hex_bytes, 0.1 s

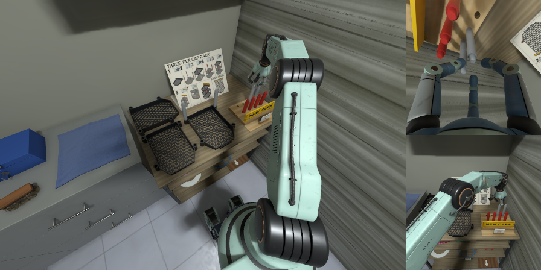R 330 497 752, 9 94 34, -51 -25 82, 35, tips 0 -25 147, 22 13 147, -22 13 147. Base. Camera 691, 0 82 57, 100 0 0

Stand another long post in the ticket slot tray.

7FE7FE829800800800C1A800800800800800800800800800800800800
